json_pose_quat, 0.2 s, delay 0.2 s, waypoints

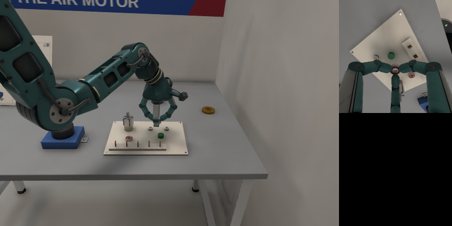R 509 -63 76, 1 0 -100, -85 52 -1, 20, tips 0 -19 136, 15 9 136, -16 9 136. Base. Camera -51 -414 485, 76 42 -49, 50 -86 4
{"arm": {"position": [0.509, -0.063, 0.076], "rotation": [0.002, -0.490, 0.872, -0.002], "gripper": 0.020, "thumb": [0.000, -0.019, 0.136], "index": [0.015, 0.009, 0.136], "middle": [-0.016, 0.009, 0.136]}, "base": [0.000, 0.000, 0.000]}

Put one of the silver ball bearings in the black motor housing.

{"arm": {"position": [0.481, -0.021, 0.094], "rotation": [-0.001, -0.557, 0.831, 0.001], "gripper": 0.005, "thumb": [0.000, -0.017, 0.135], "index": [0.011, 0.006, 0.133], "middle": [-0.011, 0.006, 0.133]}, "base": [0.000, 0.000, -0.001]}
